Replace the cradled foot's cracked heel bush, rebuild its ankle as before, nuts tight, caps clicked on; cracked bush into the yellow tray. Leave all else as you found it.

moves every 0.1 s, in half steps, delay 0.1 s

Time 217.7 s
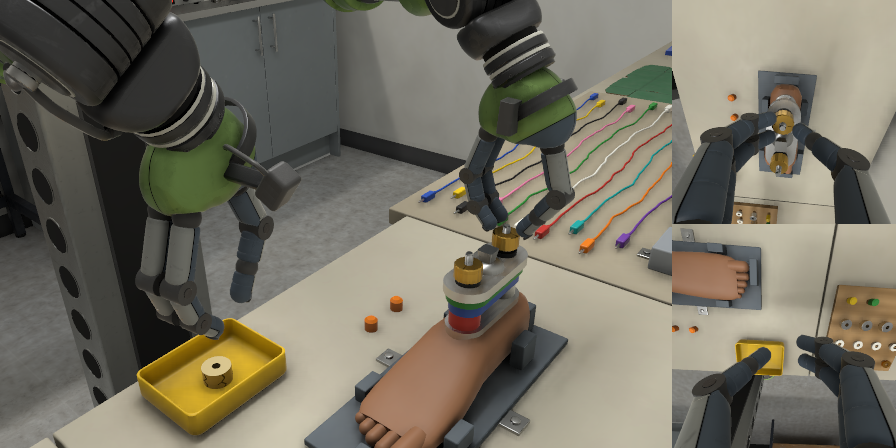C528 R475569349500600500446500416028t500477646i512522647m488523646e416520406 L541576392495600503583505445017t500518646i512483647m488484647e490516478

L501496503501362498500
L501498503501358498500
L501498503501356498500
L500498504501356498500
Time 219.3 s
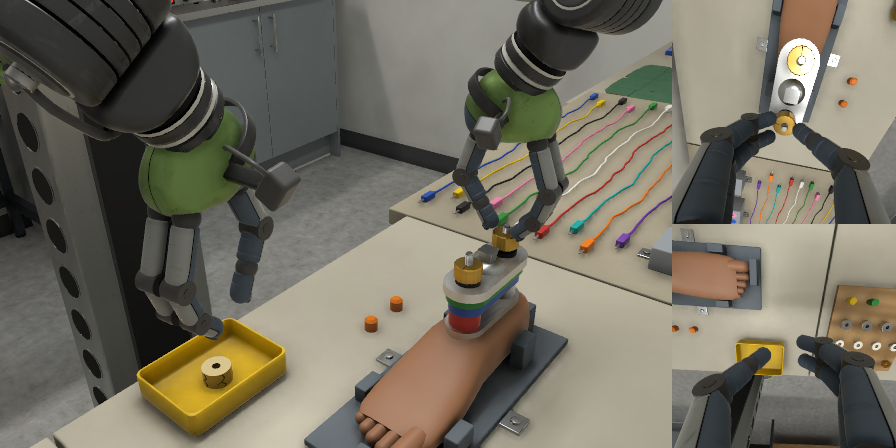C528 R475569349500600500446500416028t500477646i512522647m488523646e416520406 L541576392505600498408505540017t500518646i512483647m488484647e509494456

L496498503499358502500
L496498503499356502500
L499498502499356502500t500498499i500502499m500502499
L499498502499356502500t500494498i500505499m500505499
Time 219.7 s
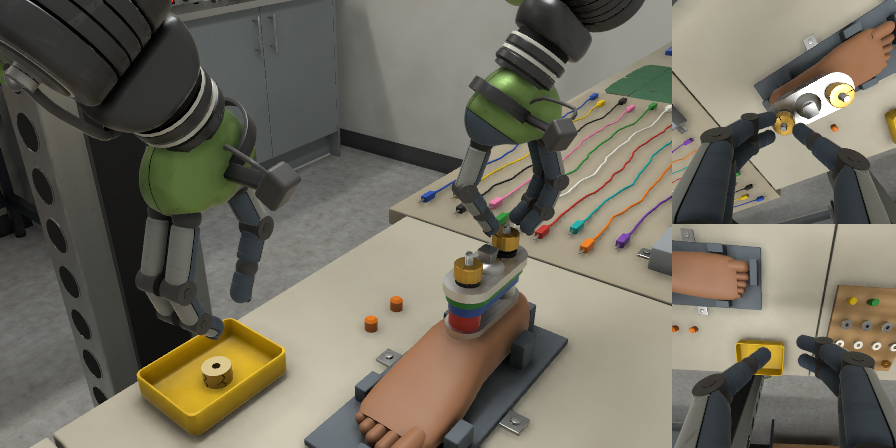C528 R475569349500600500446500416028t500477646i512522647m488523646e416520406 L541576392505600502409505459017t500518646i512484647m488484647e505506468

L499498502497356501500t500498499i500501499m500502499
L499498502497358501500t500494498i500505499m500505499
L499498502498358499500t500501501i500499501m500499501
L499498502498358499500
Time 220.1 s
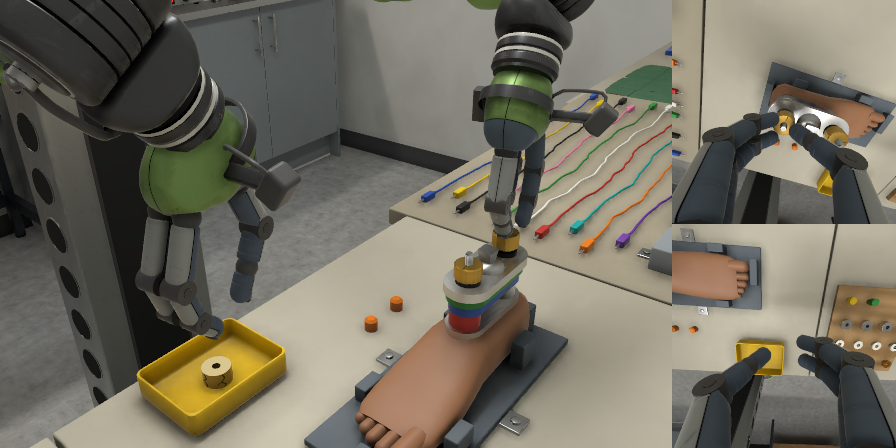C528 R475569349500600500446500416028t500477646i512522647m488523646e416520406 L541576392501600505470505405008t500513644i512487646m488488646e497514477

L500500500498370499500i500498501
L500506500498412499500
L498512499500456500500m500499500
L499514502
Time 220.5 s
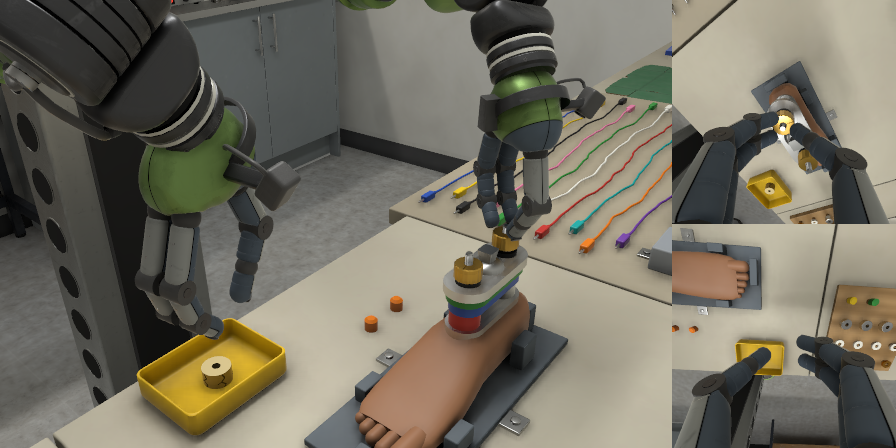C528 R475569349500600500446500416028t500477646i512522647m488523646e416520406 L541576391499600504527505404013t500515645i512485647m488486647e492516480

L497516501500510500500
L496516503500552500500
L496514503502596501500
L495514504502628501500
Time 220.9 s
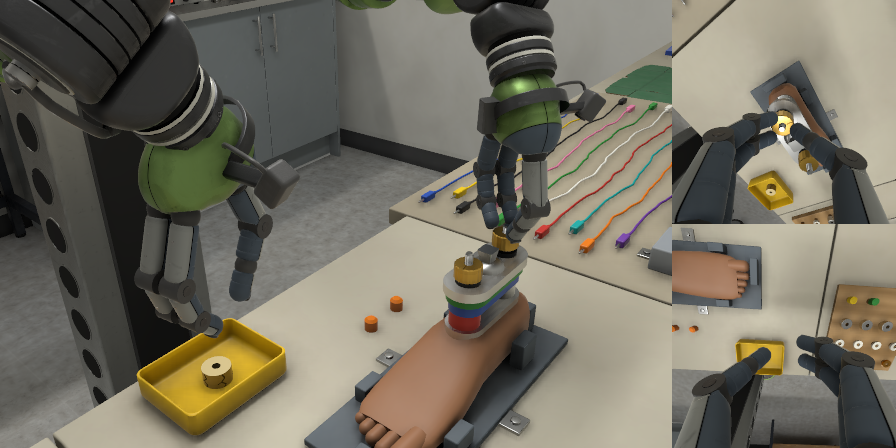C528 R475569350500600500446500416028t500477646i512522647m488523646e416519406 L541577391500600505506506400013t500515645i512485647m488487645e494515479

L498514504500640500500
L498512504497646501500m500498503
L498512504496646503500
L497512505498648504500
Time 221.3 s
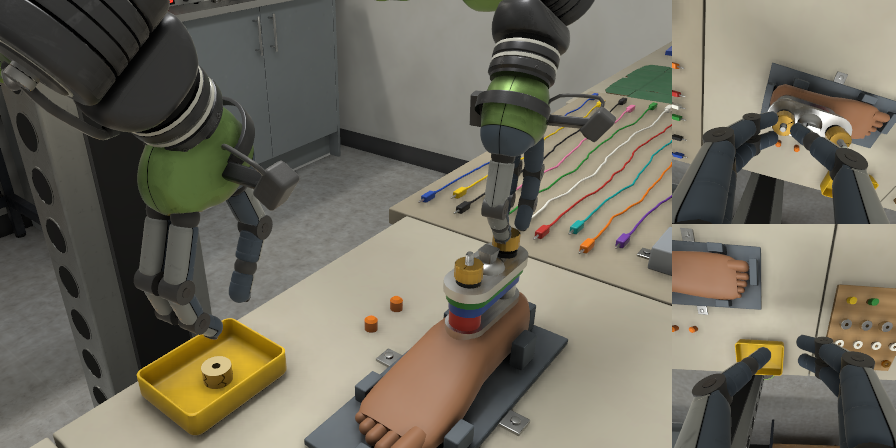C528 R475569349500600500446500416028t500477646i512522647m488523646e416519406 L541577392505600505432507427013t500516645i512485647m488487645e501509472

L497514505498646504500
L495514504500646504500m500496504
L495514504501646503500
L495514506501648503500m500494504
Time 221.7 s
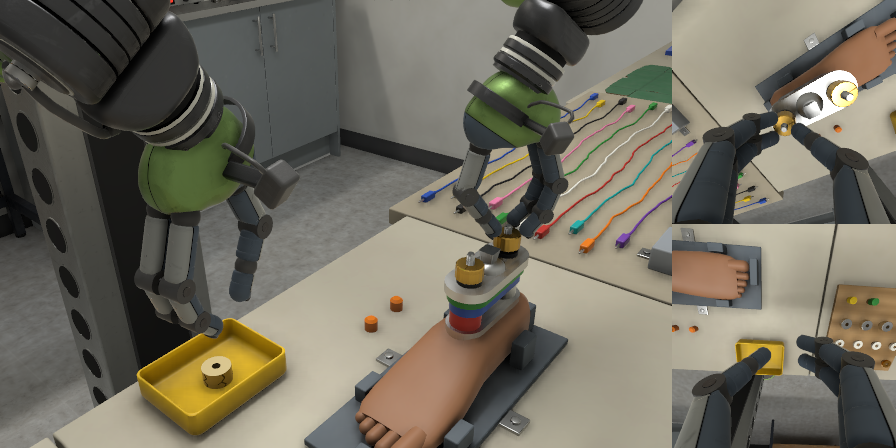C528 R475569350500600500446500416028t500477646i512522647m488523646e416519406 L541577392507600500400507501013t500517646i512485647m488488645e508499461

L495514506501648503500
L495514509502646505500t500498500m500493504
L495514509503646504500m500492504
L495514509503646504500m500491505
